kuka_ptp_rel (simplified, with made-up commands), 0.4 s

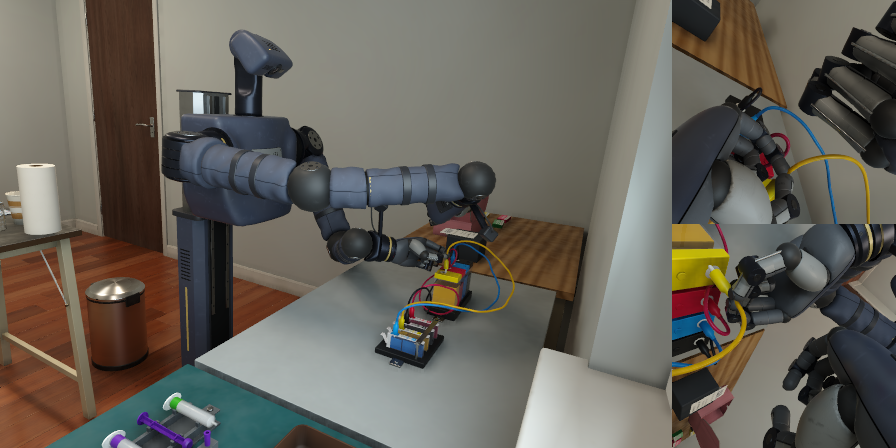R joints 85 2 -72 38 -47 94 -13, 591 115 239, 2 97 -23, -85 -10 -51, 6, tips 18 32 107, 18 63 108, 6 44 75, -10 40 66, -21 39 59. L joints 30 -2 -51 92 -60 -100 156, 604 70 144, 98 5 -17, 6 -100 7, 0, tips 17 -39 107, 19 -51 108, 7 -43 69, -10 -41 62, -22 -40 56. Torso joints 604. Base. Camera 858 -922 469, -48 84 -25, 86 51 6

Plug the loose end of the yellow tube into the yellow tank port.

R: GRIP(6.7)
L: PTP_REL {A1 0.46, A2 1.37, A3 -0.75, A4 1.46, A5 3.29, A6 -2.04, A7 -3.18}
